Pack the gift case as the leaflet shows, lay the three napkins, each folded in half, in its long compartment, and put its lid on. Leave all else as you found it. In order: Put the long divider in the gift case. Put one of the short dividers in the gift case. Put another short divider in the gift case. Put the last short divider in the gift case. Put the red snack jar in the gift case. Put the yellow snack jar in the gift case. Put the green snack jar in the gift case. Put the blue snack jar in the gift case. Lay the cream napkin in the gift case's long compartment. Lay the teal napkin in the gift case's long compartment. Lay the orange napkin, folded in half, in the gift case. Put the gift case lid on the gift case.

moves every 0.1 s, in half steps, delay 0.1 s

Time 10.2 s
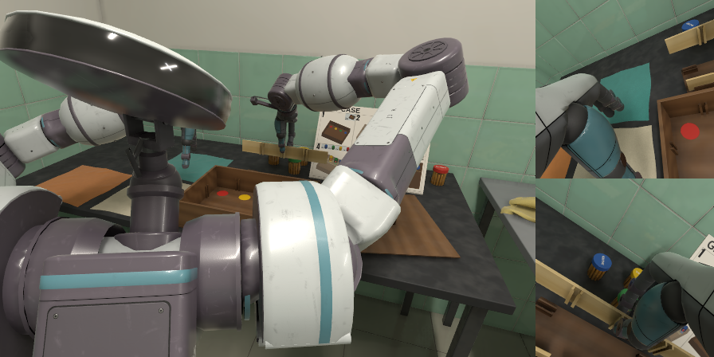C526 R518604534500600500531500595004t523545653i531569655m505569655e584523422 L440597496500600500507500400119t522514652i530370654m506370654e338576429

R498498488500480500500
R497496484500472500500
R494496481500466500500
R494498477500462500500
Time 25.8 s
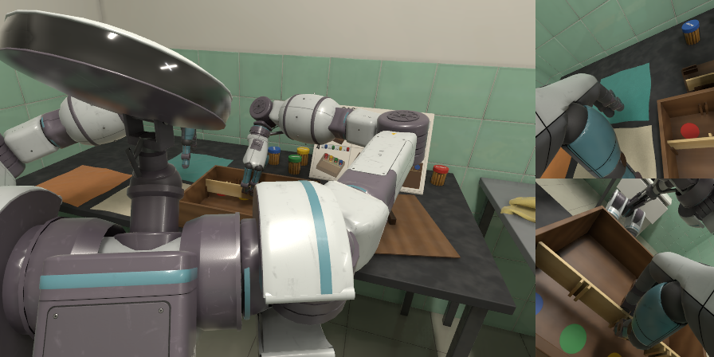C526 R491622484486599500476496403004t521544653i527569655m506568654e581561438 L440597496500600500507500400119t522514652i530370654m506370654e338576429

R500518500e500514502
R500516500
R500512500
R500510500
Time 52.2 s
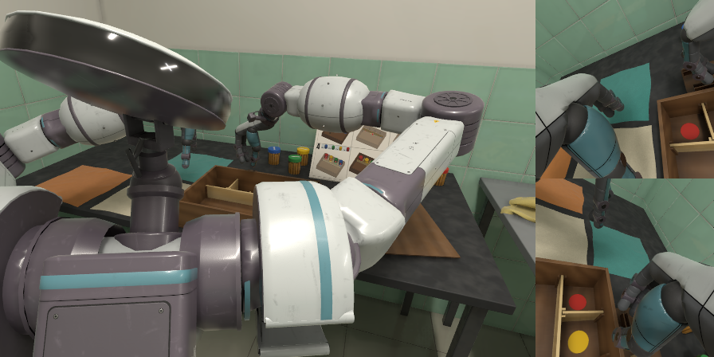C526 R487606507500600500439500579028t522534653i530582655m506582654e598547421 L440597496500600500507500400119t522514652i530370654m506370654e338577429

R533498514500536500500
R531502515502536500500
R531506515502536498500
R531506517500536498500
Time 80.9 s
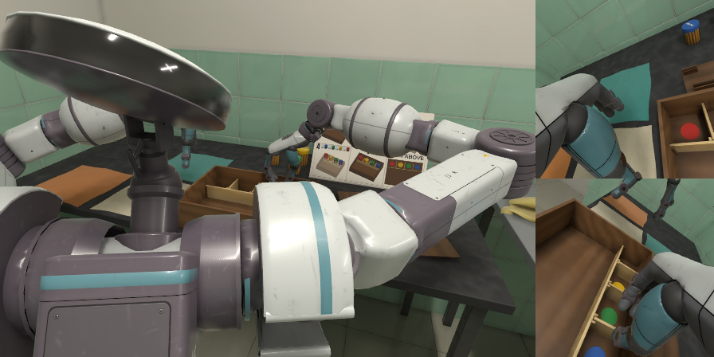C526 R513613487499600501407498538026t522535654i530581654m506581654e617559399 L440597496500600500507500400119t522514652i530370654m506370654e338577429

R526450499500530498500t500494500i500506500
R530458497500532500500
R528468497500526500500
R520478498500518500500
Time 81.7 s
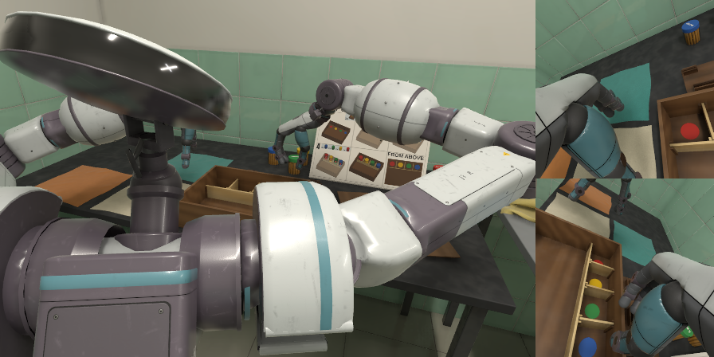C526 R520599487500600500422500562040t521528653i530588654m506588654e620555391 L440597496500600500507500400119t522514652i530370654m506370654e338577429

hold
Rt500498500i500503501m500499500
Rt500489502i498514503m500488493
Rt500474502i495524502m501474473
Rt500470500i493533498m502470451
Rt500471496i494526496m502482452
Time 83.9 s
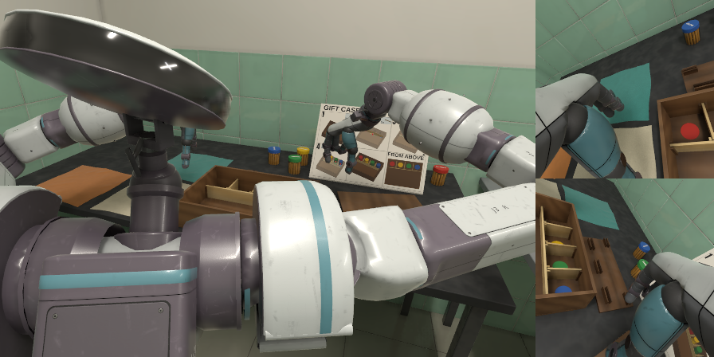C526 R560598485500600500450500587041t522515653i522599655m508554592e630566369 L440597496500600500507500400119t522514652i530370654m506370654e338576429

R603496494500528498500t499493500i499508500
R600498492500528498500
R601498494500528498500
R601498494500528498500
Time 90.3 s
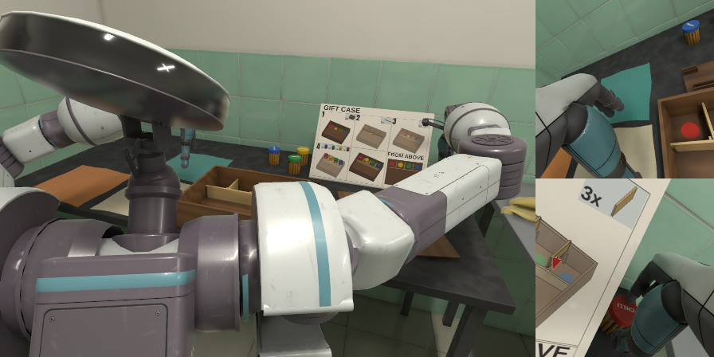C526 R670618536503600506555493583023t522534652i521602654m508554591e615564404 L440596495500600500507500400119t522514652i530370654m506370654e338577429

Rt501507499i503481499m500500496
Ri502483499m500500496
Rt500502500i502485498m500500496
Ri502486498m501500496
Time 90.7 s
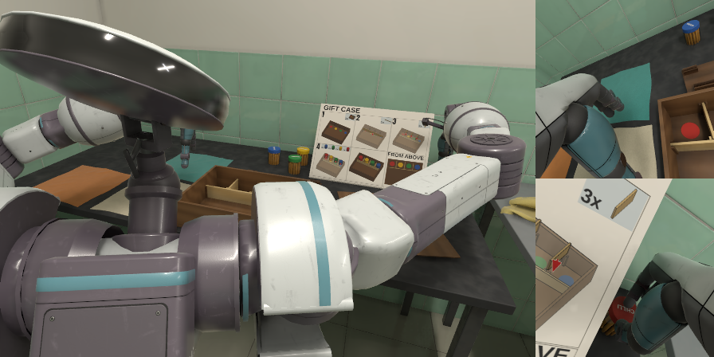C526 R669618537503600506555493583006t523546650i522590654m508554586e614564404 L439596495500600500507500400119t522514652i530370654m506370654e338577429

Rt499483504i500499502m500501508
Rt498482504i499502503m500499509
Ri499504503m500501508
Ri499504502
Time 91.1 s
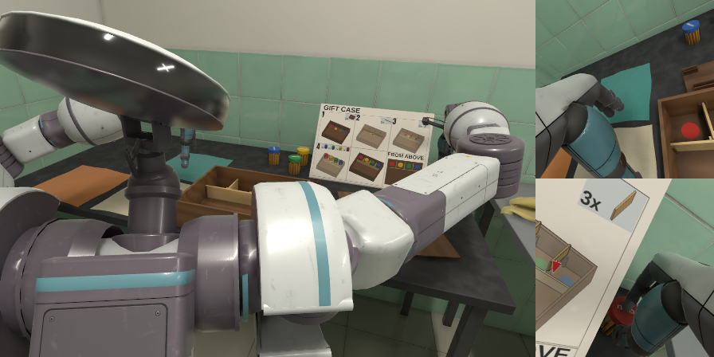C526 R669617536502600506555494583015t522534653i523584654m509554590e614564405 L439596495500600500507500400119t522514652i530370654m506370654e338577429

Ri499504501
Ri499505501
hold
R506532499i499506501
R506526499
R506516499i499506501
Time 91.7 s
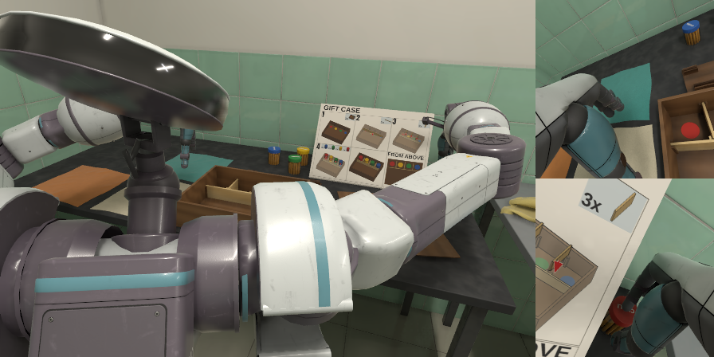C526 R669617536502600505555494583021t521528654i522585655m509555593e614564405 L439596495500600500507500400119t522514652i530370654m506370654e338577429

R504502499i499507501
R502490502i499508501
R502480502t501496500i499510500
R501474504t500492500i499507499
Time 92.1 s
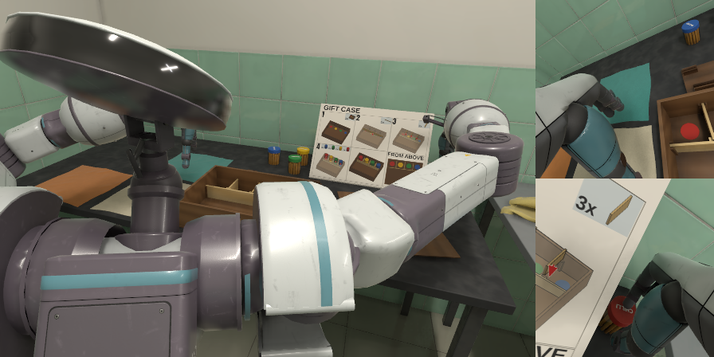C526 R670616536501600503555497583025t521528654i522592656m509555593e614563405 L440597496500600500507500400119t522514652i530370654m506370654e338577429

R503474506t500490500i500506499
R506482509t500489500i500506499
R508490509t500489500i500508500
R506496511t500489500i500509500
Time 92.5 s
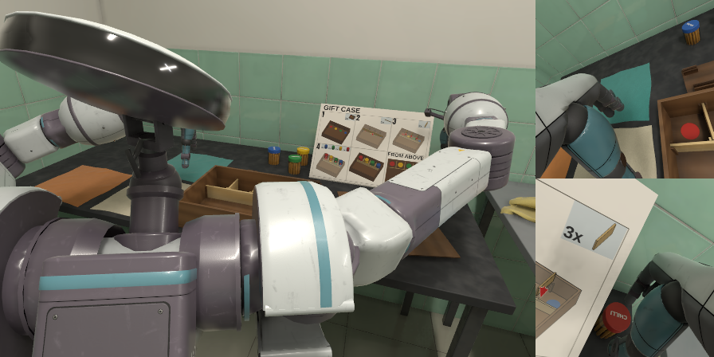C526 R670611538501600502555498583041t521516654i521601655m509555593e611561409 L440596496500600500507500400119t522514652i530370654m506370654e338576429

R506498509t500491500i500508500
R506498509
R508498509
R506498511
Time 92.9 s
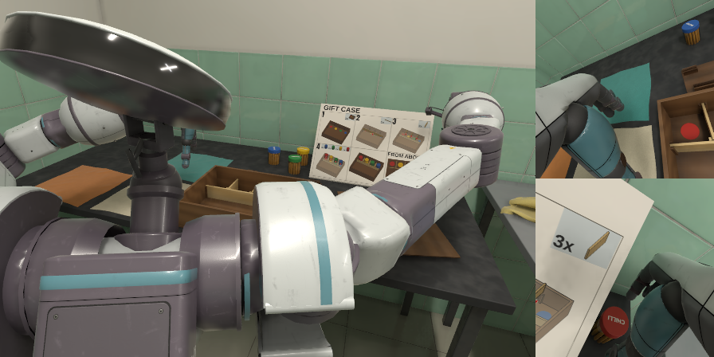C526 R671611540501600502555498583056t521506654i521610655m509555593e608562413 L440596496500600500507500400119t522514652i530370654m506370654e338577429

R508500511
R506498509
R505500507
hold
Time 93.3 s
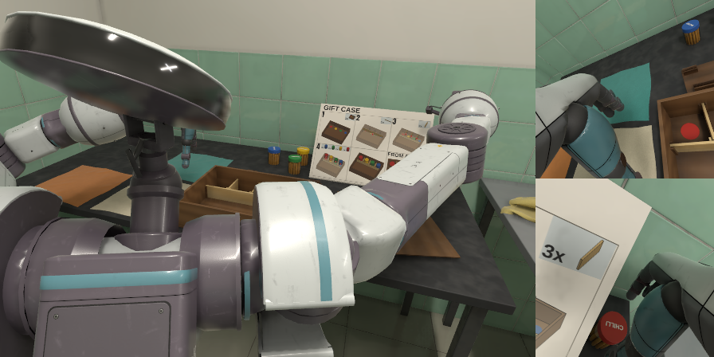C526 R673610541501600502555498583057t521506654i521610655m509555593e604562418 L440597496500600500507500400119t522514652i530370654m506370654e338577429

R500500502
hold
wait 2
R500504500
R502510502
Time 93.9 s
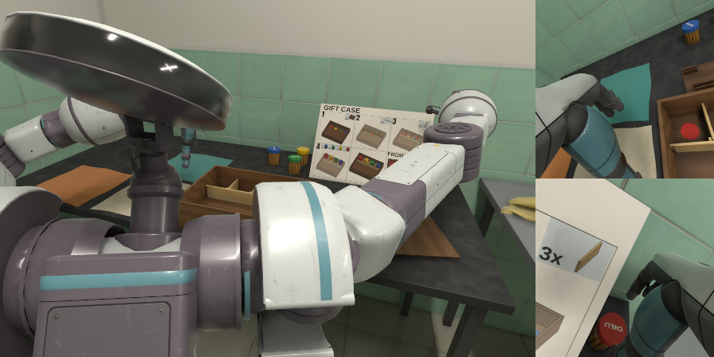C526 R673610542501600502555497583057t521506654i521610655m509555593e603562419 L440597496500600500507500400119t522514652i530370654m506370654e338577429

R502516502
R502520502
R502522502
R502524502
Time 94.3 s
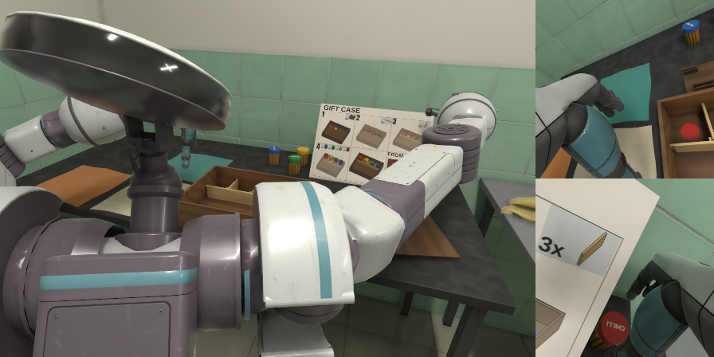C526 R673613542501600502555497583057t521506654i521610655m509555593e602564420 L440597496500600500507500400119t522514652i530370654m506370654e338577429

R500522502
R500522500
R500522500
R500522500
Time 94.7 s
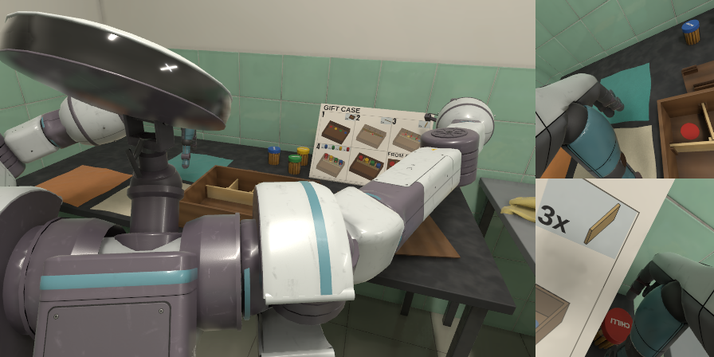C526 R674617542501600502555497583057t521506654i521610655m509555593e602566420 L440597496500600500507500400119t522514652i530370654m506370654e338577429

R500518500
R500512500
R500506500
R500502500
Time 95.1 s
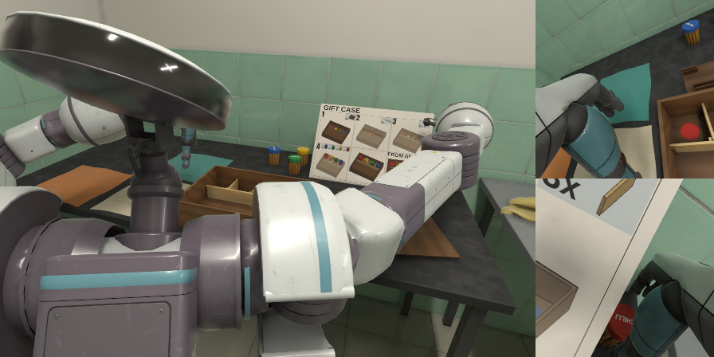C526 R674621542501600502555497583057t521506654i521610655m509555593e603567420 L440597496500600500507500400119t522514652i530370654m506370654e338577429

hold
hold
R500502500t500502500i500497500
Rt500505500i500494500
R500502500t500509500i500491500
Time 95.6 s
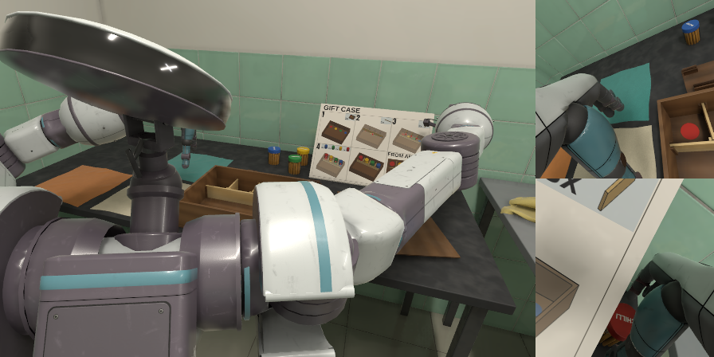C526 R674622542501600502555497583055t521507654i521609655m509555593e603568420 L440597496500600500507500400119t522514652i530370654m506370654e338577429

Rt500510500i500490500
Rt500509500i500496500
Rt500502500i500496500
Rt500502500i500496500
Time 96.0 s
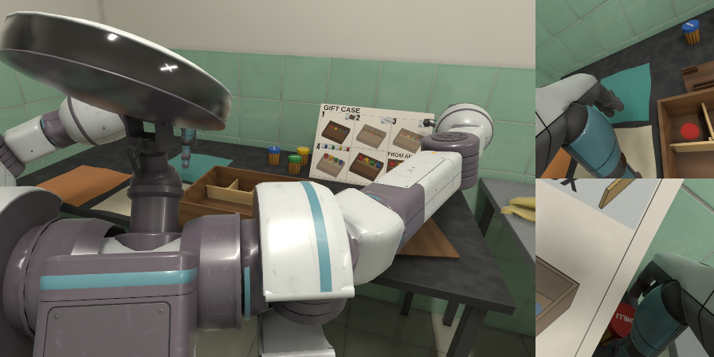C526 R674622542501600502555497583039t521518654i521599655m509555593e603568420 L440597496500600500507500400119t522514652i530370654m506370654e338577429

Rt500503500
hold
Rt501504499i501495499m500500499
Rt500502500i500497500m499500500
Rt500504500i500497500
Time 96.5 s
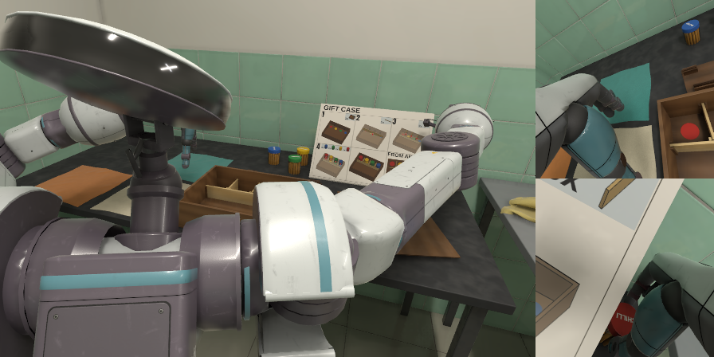C526 R674622542501600502555497583033t522521653i522593654m509555592e603568420 L440597496500600500507500400119t522514652i530370654m506370654e338577429

Rt500505500i500495500m500500499
Rt501512498i502488498m500500496
Rt501517497i502483497
Rm500500496
Rt501517497i502483497m500500496
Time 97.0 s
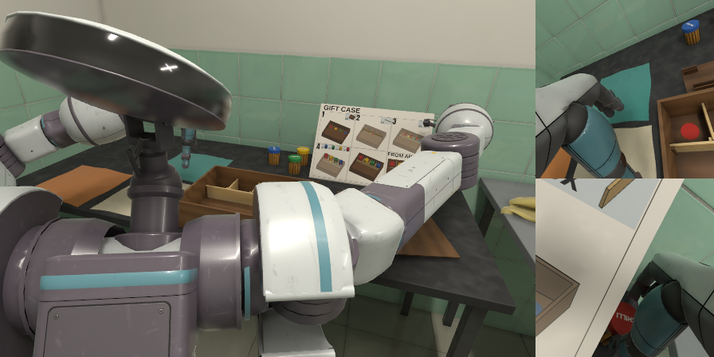C526 R674622542501600502555497583030t521523653i522592654m508555589e603568420 L440597496500600500507500400119t522514652i530370654m506370654e338577429

Rt501516497i502484497m500500496
Rt501515498i502485498m500500496
Rt501514498i502486498m500500496
R500498500t501516497i502484497m501500496
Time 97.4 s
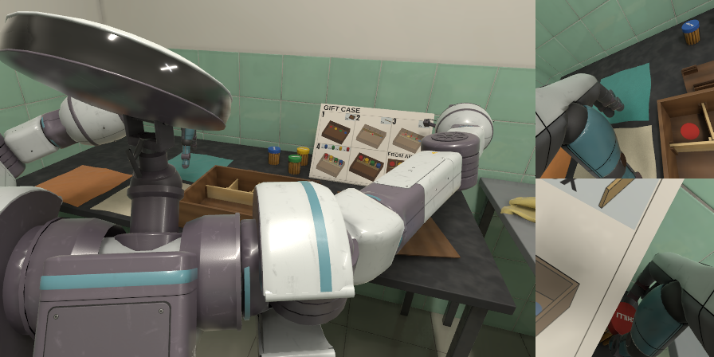C526 R674622542501600502555497583030t521523653i522592655m508555583e603568420 L440597496500600500507500400119t522514652i530370654m506370654e338577429

R500496500t501515497i502485497m501500496
R500492500t501513498i502486498m500501497
R500488500i502487498
R500484498
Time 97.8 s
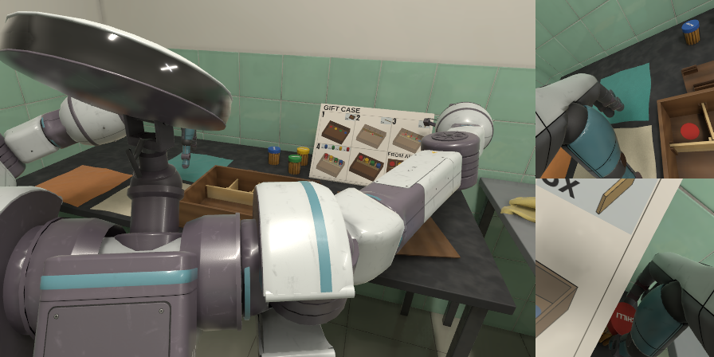C526 R674621542501600502555497583030t521523653i522591655m509555579e603567420 L440597496500600500507500400119t522514652i530370654m506370654e338577429

R497480494
R498476488
R494472481
R492470477
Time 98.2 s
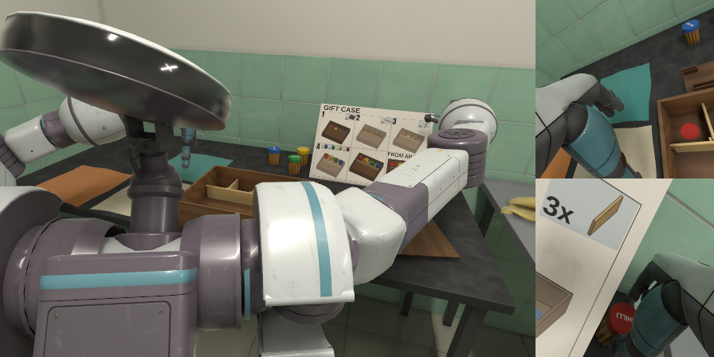C526 R673617541502600502555497583030t521523653i522592655m509556579e605565417 L440597496500600500507500400119t522514652i530370654m506370654e338577429

R491468473
R494474477e526492463
R495480485
R497490492
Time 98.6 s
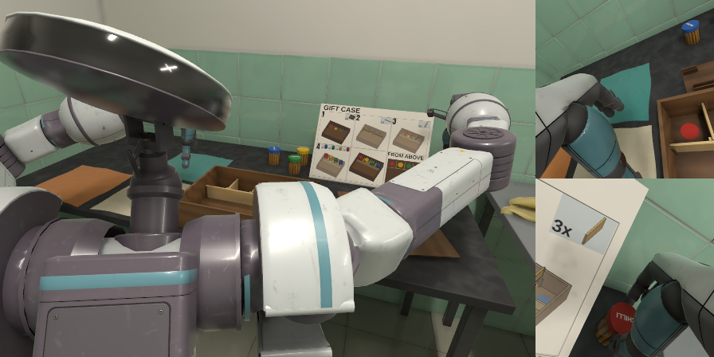C526 R672611536502600502555497583030t521523653i522592655m509556579e612562408 L440597496500600500507500400119t522514652i530370654m506370654e338577429

hold
hold
hold
R497498496 L498500498t500499500i500501500m500502500
R496496489 L493500497t500495501i500505501m500505500
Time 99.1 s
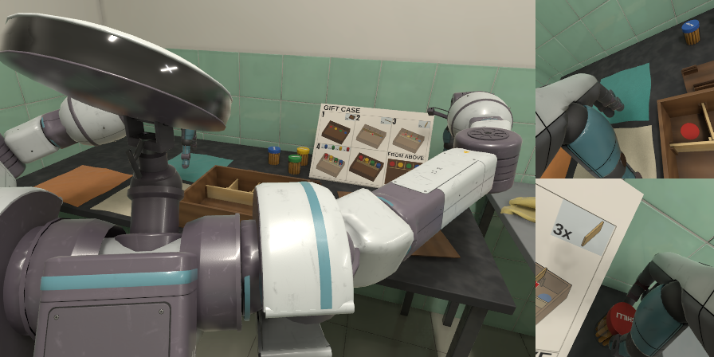C526 R672610535501600502555497583030t521523653i522592655m509556579e613561407 L440597496500600500507500400119t522514652i530370654m506370654e338577429

R491490475500498500500 L487500494500502500500t500492501i500508501m500508500
R489486463500496500500 L482498493t500490501i500509501m500510500
R485480450 L478498490500502500500t500490500i500510500m500511500
R481478440500496500500 L471498487500502500500t500490500i500510500m500511500
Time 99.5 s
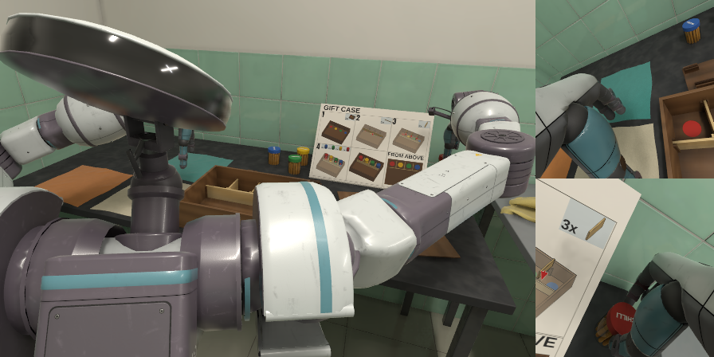C526 R670609531502600502554497584030t521523653i522592655m509556579e617561400 L438597495500600500506500400106t522505653i530379655m506378654e336577427

R478476435500496500500 L467498486500504500500t499490500i500510500m500511500
R478476433500494502500 L467498486t499490500i500510500m500510500
R477476431498494502500 L467498486500504500500t500489500i500510500m500510500e471494473
R477476431498494502500 L467498486t500489500i500510500m500510500
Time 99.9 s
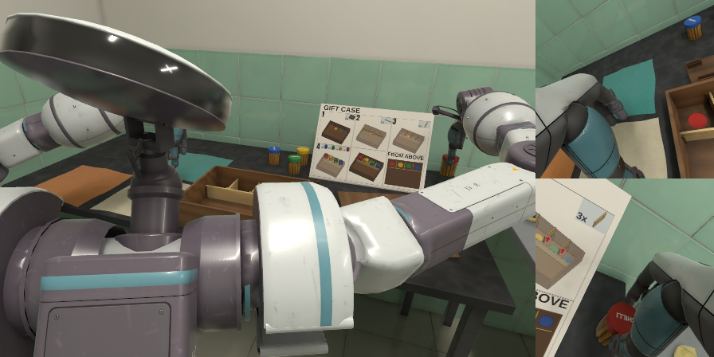C526 R666604518502600503552496585030t521523653i522592655m509556579e625562383 L431596492500600500504500400079t521492653i530393655m506393654e331578423

R474476434498494502500 L465496486500502500500t500490500i500510500m500511500
R470478434498494502500 L465500486498504500500t500491500i500505500m500505500
R459480442498490500500 L465498488t500498500i500505500m500505500
R448484448498488500500 L463498486500504500500t500498500
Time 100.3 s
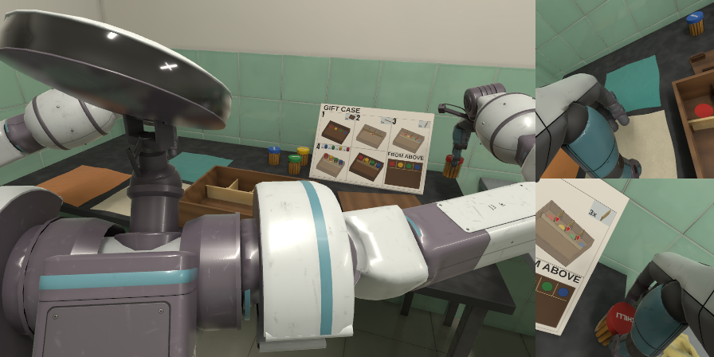C526 R660599504501600503548497588030t521523653i522592655m509556579e630567368 L425596489500600500502500400055t521479653i530405655m506405654e325578417

R435486455498486502500 L463498484t500498500i500504500m500501500
R427488458498484502500 L463500484500504500500t501487498i500509498m500504499
R422490461498482502500 L465498484t500499500i500500499m500501500
R420492464498480500500 L463498486500504500500t500502500i500497500
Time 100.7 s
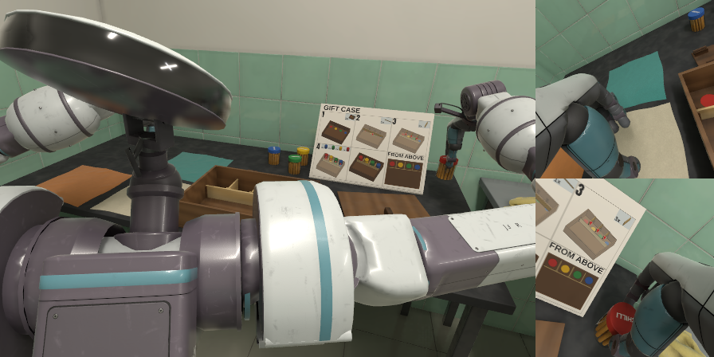C526 R648596495501600503540497592030t521523653i522592655m509556579e633572358 L417595486500600500499500400045t521474653i530411654m506408654e319579411

R418492464498480500500 L463498484
R417490466498480502500 L461500485498504500500e471494463
R417492466498480502500 L463498484500504500500
R415492471498482502500 L463496486500504500500
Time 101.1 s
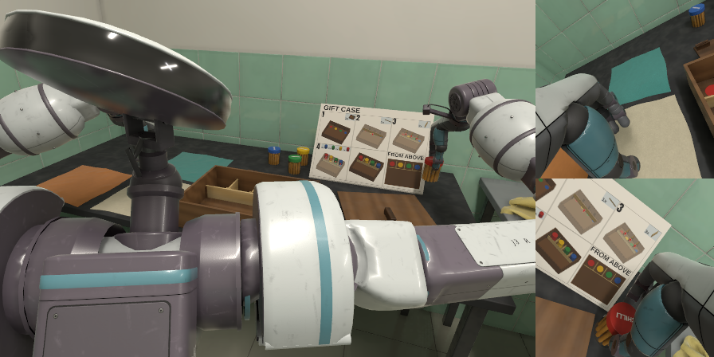C526 R631595487502600503527497596030t521523653i522592655m509556579e634577352 L410595483500600500496500400048t521476653i530408654m506408654e313579403

R415492477498482502500 L467498486
R412494485498484502500 L472498489500502500500
R409496494500484502500 L476500490500502500500
R407498503500486502500t502512498i501488498 L478500492
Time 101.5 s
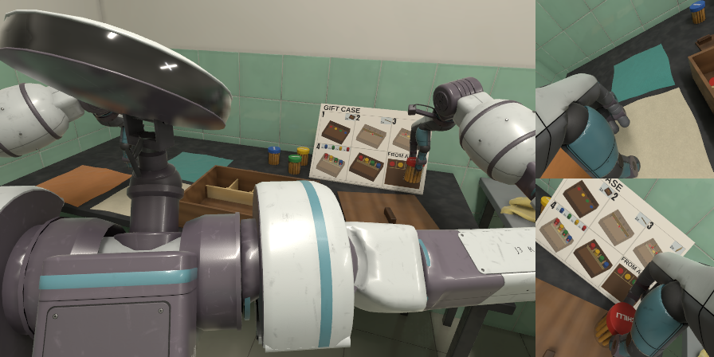C526 R614593482501600503515497599030t521523653i522592655m509556579e634579349 L403595480500600500494500400048t521476653i530408654m506408654e308579396

R406498509500486502500 L482500493498502500500
R404498511500488500500 L484500493
R407500513500488500500t501514498i502486498 L483500495500502500500
R405500513500486502500 L482498493
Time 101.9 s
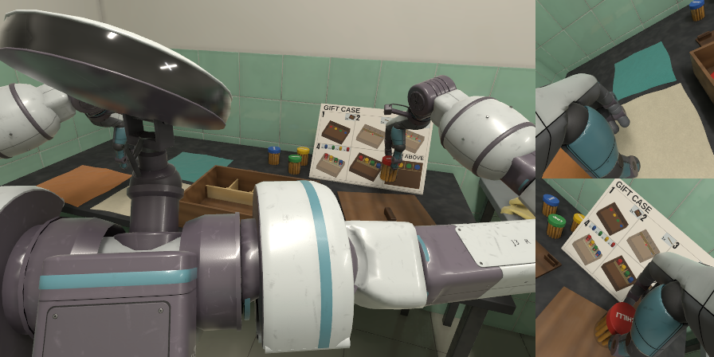C526 R595593483501600504506496600030t523523653i522592655m509556579e633576353 L399595479500600500493500400048t521476653i530408654m506408654e306579393

R405498513500486502500 L482498493500502500500
R406498511500488502500e495474540 L484500493500502500500
R406500511502488502500e491478542 L483500495e488496480
R407500513502488502500e490478545 L482500493500502500500
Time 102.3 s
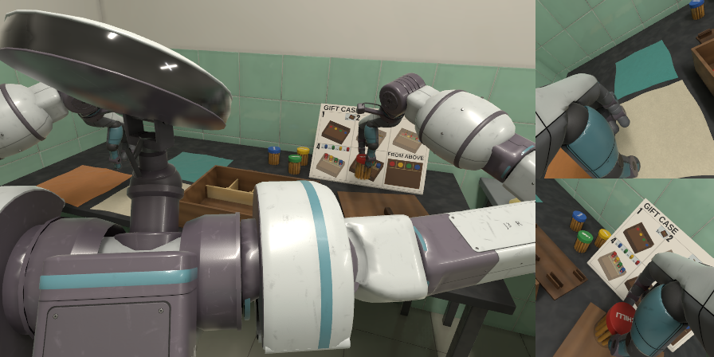C526 R575593485500600504497496600030t523523653i522591655m509556579e632570361 L395594477500600500492500400048t521476653i530408654m506408654e303579389

R405496513502488502500t500512498i501488498e488472547 L484496493
R404498511500488502500 L484500493
R406500511500488500500 L483500495500502498500
R409500512502488500500 L483500495
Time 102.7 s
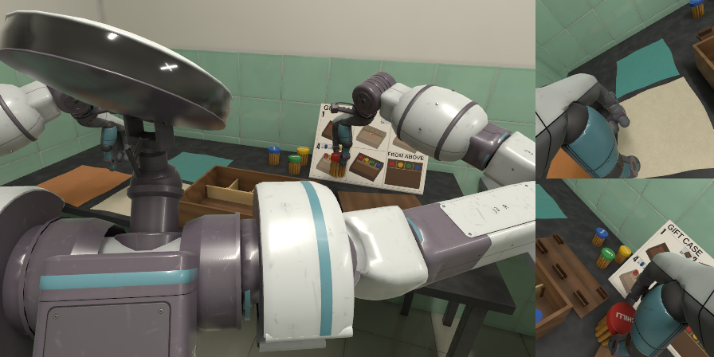C526 R556593487499600505488495599030t522523653i522592655m509556579e630564371 L392594476499600500491500400048t521476653i530408654m506408654e301578385

R406498511502488502500 L482500493500502500500
R404498511502486502500 L484498493
R404498511500486502500e472472560 L484498493
R405498513500488502500 L484498493500502500500
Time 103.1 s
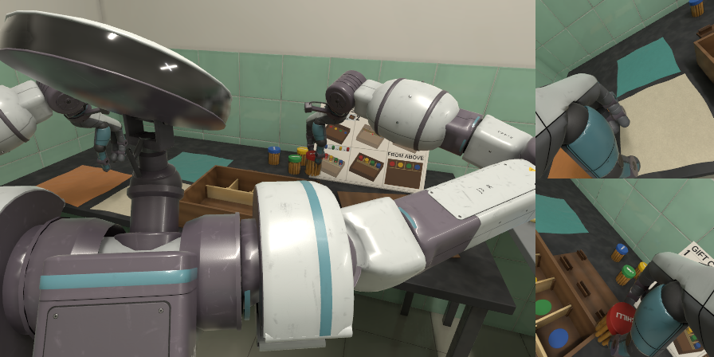C526 R537593490499600505480495598030t522523653i522592655m509556579e625557382 L389594475500600500489500401048t521476653i530408654m506408654e300578381

R407500513502488500500 L482500493
R406500511502488500500 L482500493500502500500
R406498511502488502500e464474557 L484500493
R409498512500488502500e458476560 L487500494
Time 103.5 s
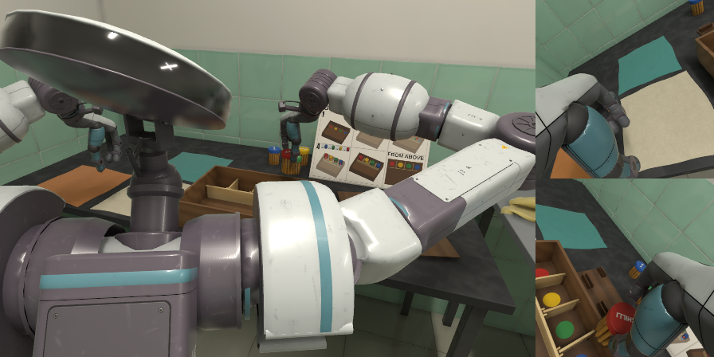C526 R517593492499600506471494596030t522523653i522592655m509556579e618550394 L385594473500600500488500401048t521476653i530408654m506408654e298578377

R413502514502490502500e459478556 L487500496500502500500
R417502513502490502500e455476555 L489498496
R423502512502492502500e458482550
R429502513502494502500e458486548 L498500498
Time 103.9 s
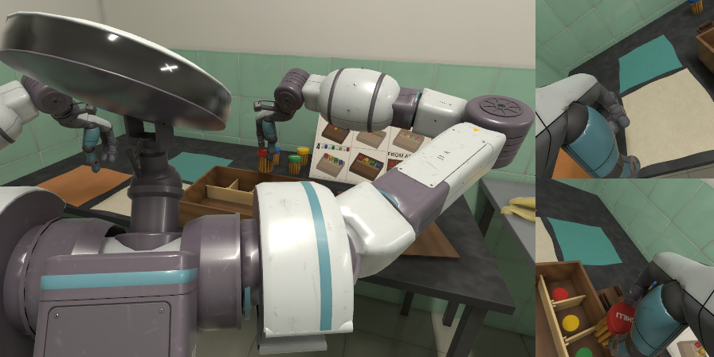C526 R499593495498600507464493593030t522523653i522591655m509556579e609545406 L383594472500600500487500401048t521476653i530408654m506408654e297578375

R433506514502494502500
R436506516500494502500 L498500500
R436506516500496502500
R435504514502496502500
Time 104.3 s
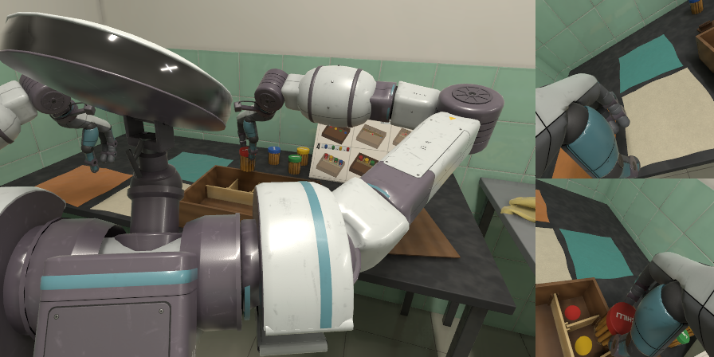C526 R485594498497600507460492591030t522523653i522592655m509556579e600542416 L382594472500600500487500401048t521476653i530408654m506408654e297578374

R437504513502494502500e456494540
R442504515502494500500e460498538
R450506513502496500500
R459504509
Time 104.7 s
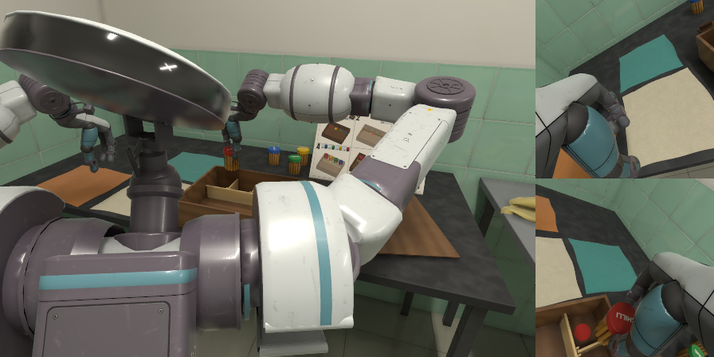C526 R472595501496600508457491590030t522523653i522592655m509556579e591540424 L382594472500600500487500401048t521476653i530408654m506408654e297578374

R472500505502498502500
R484500503
R494500501
R498500500
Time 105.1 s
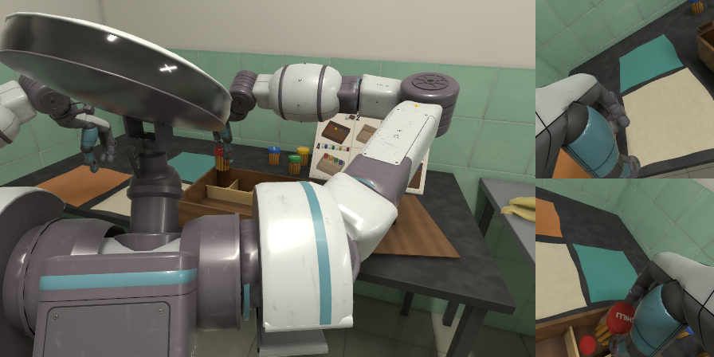C526 R466596502496600509456491589030t522523653i522591655m509556579e586539428 L382594472500600500487500401048t521476653i530408654m506408654e297578374

hold
hold
R500506500
R500514500
R500526500
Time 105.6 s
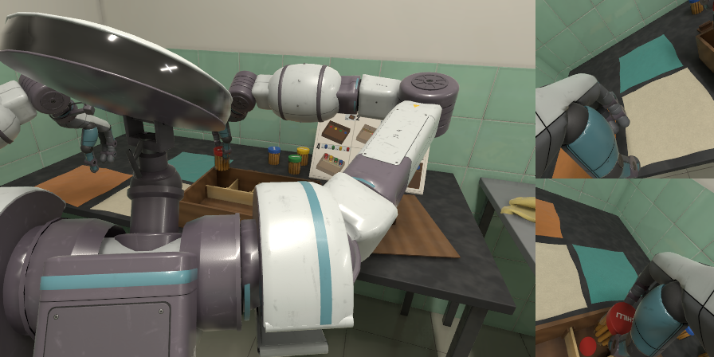C526 R465596502496600509456490589030t522523653i522591655m509556579e586539428 L382594472500600500487500401048t521476653i530408654m506408654e297578374

R500536500
R500544500t499512499i502487498e501524508
R500548500e500528510
R500548502
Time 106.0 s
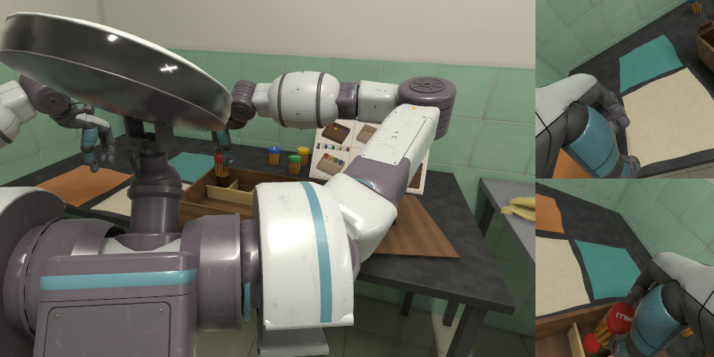C526 R465603502496600509456490589030t522523653i522591655m509556579e586542429 L382594472500600500487500401048t521476653i530408654m506408654e297578374

R500542502t500511498i501489498
R500538500t501510498i501491498
R500532500t501508499i501492499
R500530498t501509499i501491499
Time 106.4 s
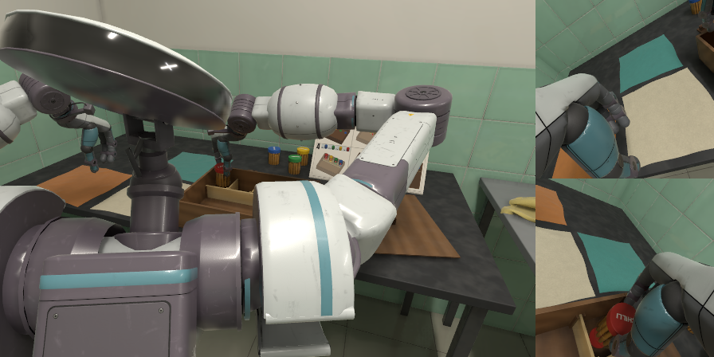C526 R465612502496600509456490589031t521522653i522591655m509556579e586546431 L382594472500600500487500401048t521476653i530408654m506408654e297578374

R500524500t501514498i502487498m500500501
R498518500t501516497i502484497
R498512500
R500510500t501515498i502485498m500500499
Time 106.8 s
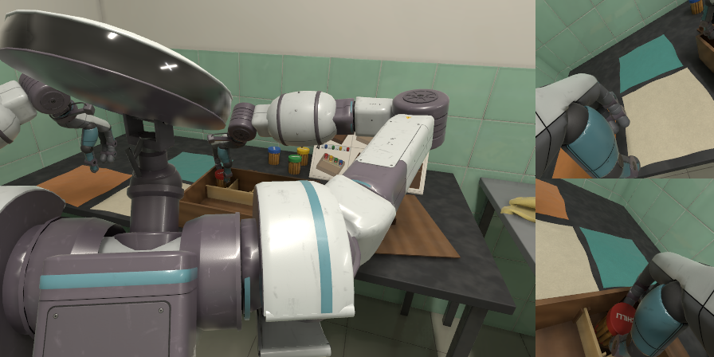C526 R465617502496600509456490589030t521523653i522591655m509556579e586548431 L382594472500600500487500401048t521476653i530408654m506408654e297578374

R502510500t501514498i502486498
R502508500t501513498e500510502
R500506500t501512499i501488498e500508502
Rt501510499i501490498e498506502
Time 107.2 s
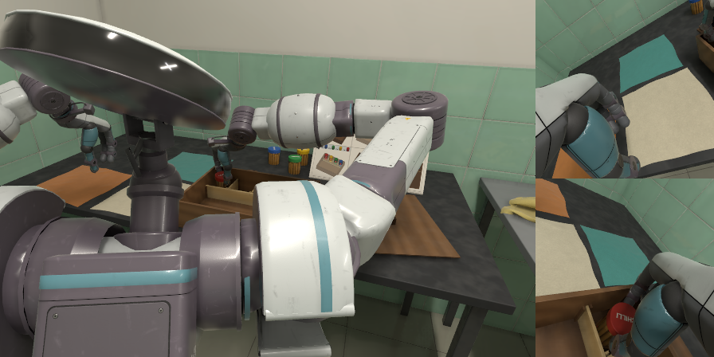C526 R465619502496600509456490589030t521523653i522591655m509556578e586549432 L382594472500600500487500401048t521476653i530408654m506408654e297578374

Rt501509499i501491499
Rt501509499i501492499
Rt501508499
Ri501493499
R500500500m500500501
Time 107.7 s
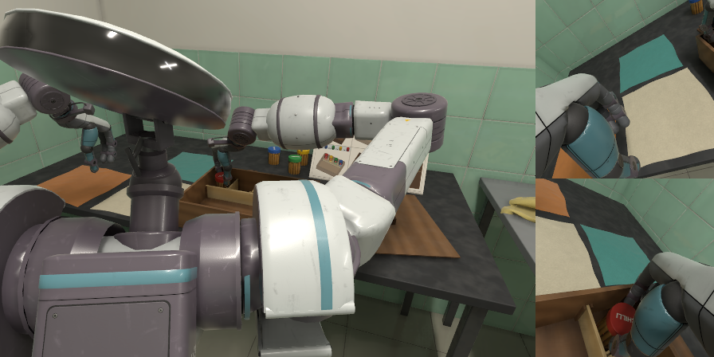C526 R465619502496600509456490589031t521522654i522591655m509556578e586550432 L382594472500600500487500401048t521476653i530408654m506408654e296578374

R500502500t500505499i500495499
Rt500502500i500498500
R500502498t500499500i500501500m500500499
Rm500500499
Rt500499500
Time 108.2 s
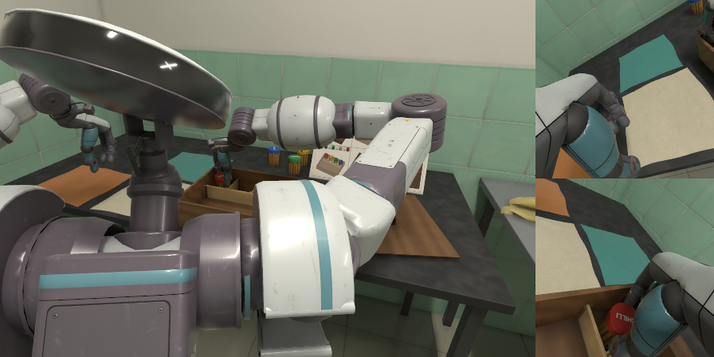C526 R465620502496600509456490589033t521521654i522593655m509556579e586550432 L382594472500600500487500401048t521476653i530408654m506408654e296578374

Rt500499500i500501500
Rt500497500i500503500
Rt500496500i499504500
Rt500498500i500503500m500499502
